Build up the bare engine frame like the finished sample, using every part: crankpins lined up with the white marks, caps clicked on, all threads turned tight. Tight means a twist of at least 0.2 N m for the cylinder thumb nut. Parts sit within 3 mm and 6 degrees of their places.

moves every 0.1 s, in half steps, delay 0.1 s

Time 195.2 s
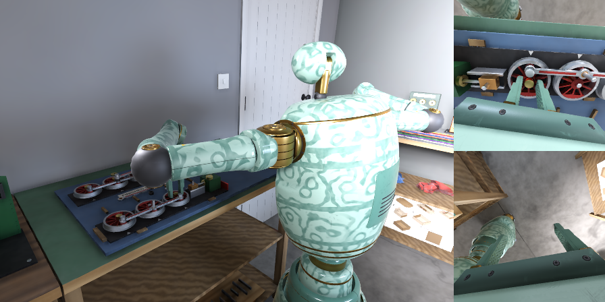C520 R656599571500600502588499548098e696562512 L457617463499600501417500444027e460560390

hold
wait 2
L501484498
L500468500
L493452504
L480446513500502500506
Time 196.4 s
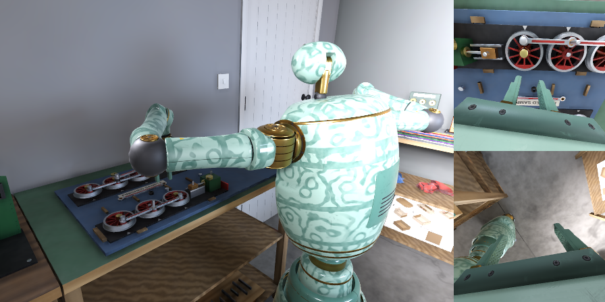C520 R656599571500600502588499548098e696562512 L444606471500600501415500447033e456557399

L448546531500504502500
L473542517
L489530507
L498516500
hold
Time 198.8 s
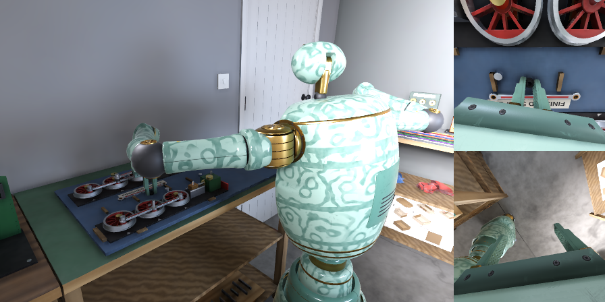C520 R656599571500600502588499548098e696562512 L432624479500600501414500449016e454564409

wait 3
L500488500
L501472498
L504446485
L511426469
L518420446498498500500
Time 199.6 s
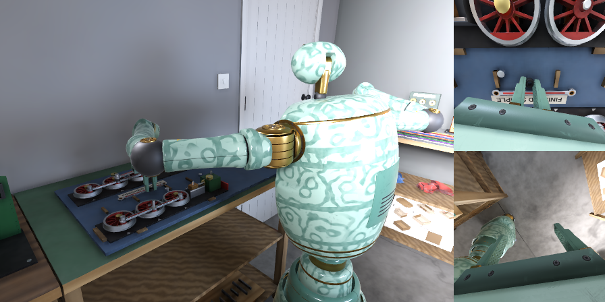C520 R656599571500600502588499548098e696562512 L432618478499600501414500449016e454561407

L525430424498496499500
L532452402500494498500
L537474388500494498500
L535490391
L530500410498496499500
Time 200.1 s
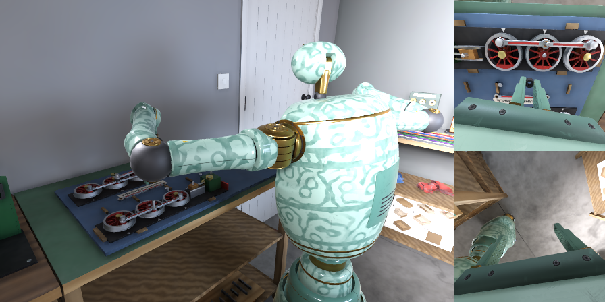C520 R656599571500600502588499548098e696562512 L439603456499600502416500446016e461557386

L521508435
L514514457500498498500
L507518478
L504516491
L502510500
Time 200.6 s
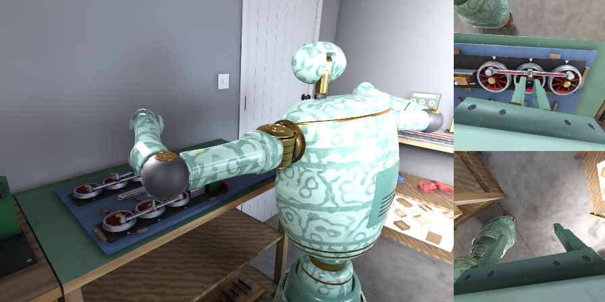C520 R656599571500600502588499548098e696562512 L444605441500600501417500445016e470559373

hold
hold
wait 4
L500502498
L500504498
L498506499
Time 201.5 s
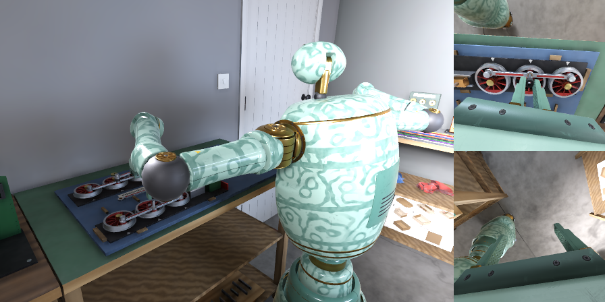C520 R656599571500600502588499548098e696562512 L444607441500600501417500445016e470559373

L498506499
L498508500
L500510500
L500510500
L500510500500500502500
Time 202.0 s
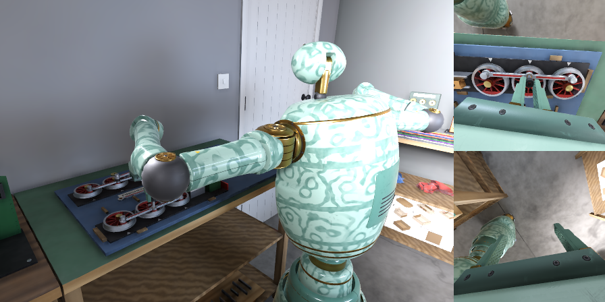C520 R656599571500600502588499548098e696562512 L443609441500600501417500445016e470559373

L500510500
L502510500
L502510500
L500512498
L500512498
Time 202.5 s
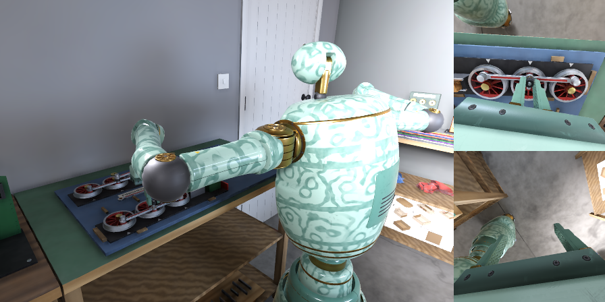C520 R656599571500600502588499548098e696562512 L443612441499600501417500445016e471559372

L500510500
L500510500
L500510500
L500508500
hold
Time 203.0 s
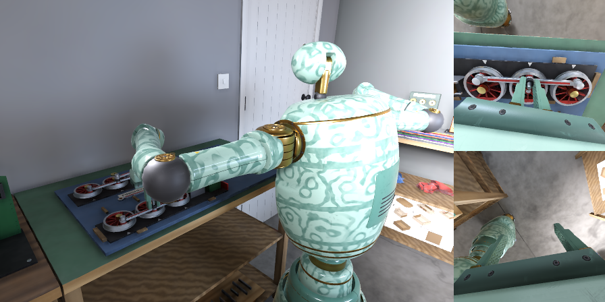C520 R656599571500600502588499548098e696562512 L443615441499600501417500445016e471559372

hold
hold
L500502500500500500511
L500500500
hold
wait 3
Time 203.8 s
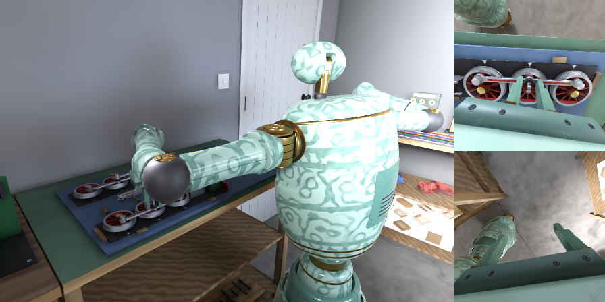C520 R656599571500600502588499548098e696562512 L443615441499600501417500445027e471559372

L502486500
L502468500
L500448502500502500500
L498440507500506500500
L492454525498520499500
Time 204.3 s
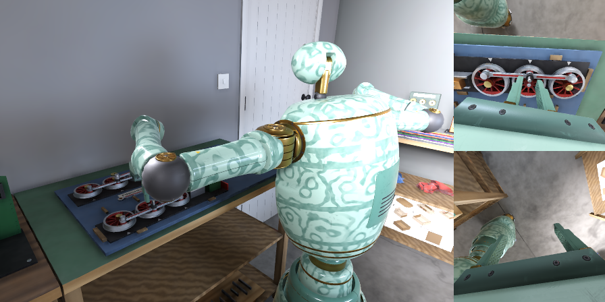C520 R656599571500600502588499548098e696562512 L443607441499600501416500446027e471559373

L487474546498538499500
L478490579500564500500e451486571
L474498603500586500500e448480591
L468502621500600500500
L466510630500608500500
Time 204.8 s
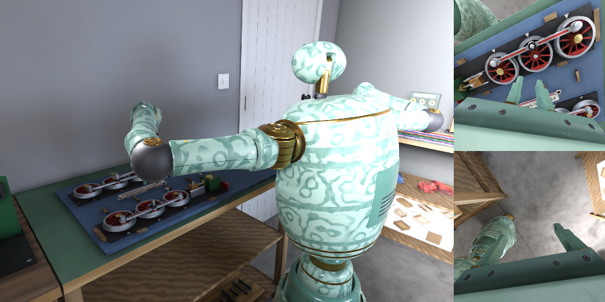C520 R656599571500600502588499548098e696562512 L438602460500600500400500496027e461556387

L467528625500602500500
L472542606500588502500
L480554577502566501500
L486556551502544501500
L492546527502522500500
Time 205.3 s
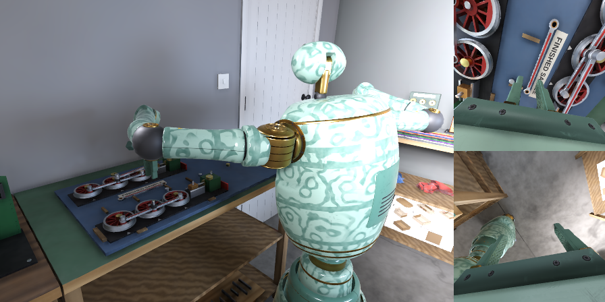C520 R656599571500600502588499548098e696562512 L431611487500600500426500567027e453555416

L496528509
L500514500
L500504498500500502500
hold
hold
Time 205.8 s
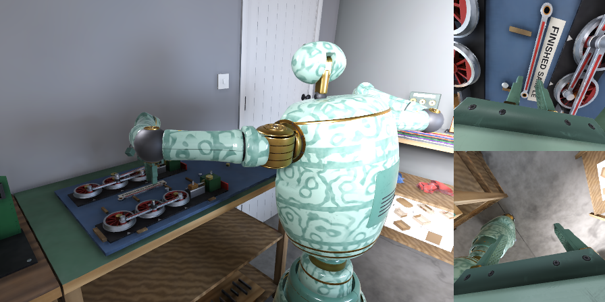C520 R656599571500600502588499548098e696562512 L430617489499600500430500572027e452558420

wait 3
L502506501502500500500
L502512501
L504522501
L502528501
L502526500
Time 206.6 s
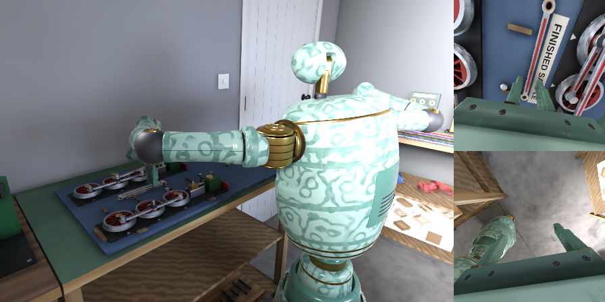C520 R656599571500600502588499548098e696562512 L431620490500600501430499572027e452559420

L502518500502500500500
hold
L501502498
hold
hold
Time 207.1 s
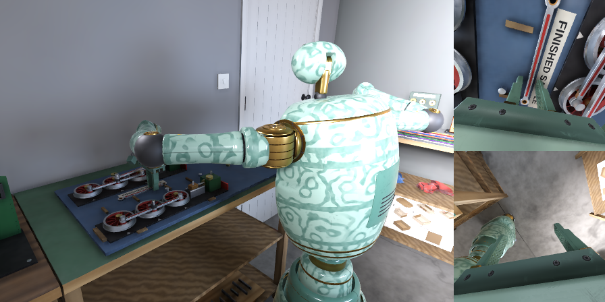C520 R656599571500600502588499548098e696562512 L431624490500600502430499572027e452561419

L500498502500500500473
hold
hold
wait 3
L500486500
L500468498
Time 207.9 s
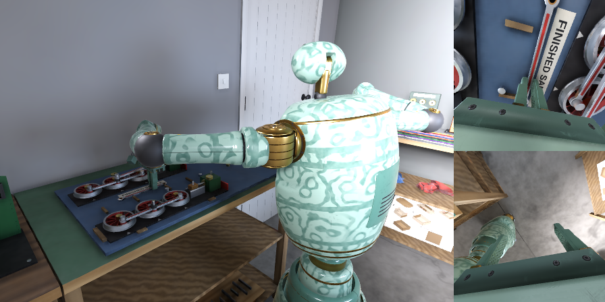C520 R656599571500600502588499548098e696562512 L431624490500600502430499572009e452561420

L505438495
L516418488
L537418475498496500500
L558430457498492500500
L580456439500488498500
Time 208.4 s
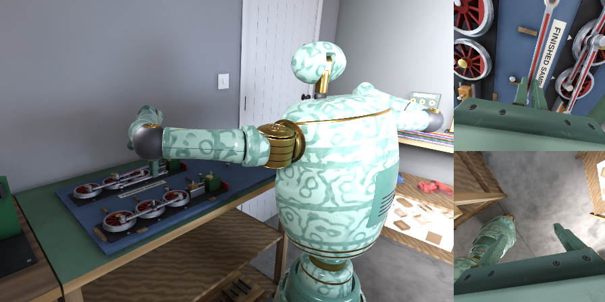C520 R656599571500600502588499548098e696562512 L435608487499600502430498571009e453554415

L598478429500488498500
L598494429498488499500
L587500436498488499500
L566506451500492498500
L545512466500494498500
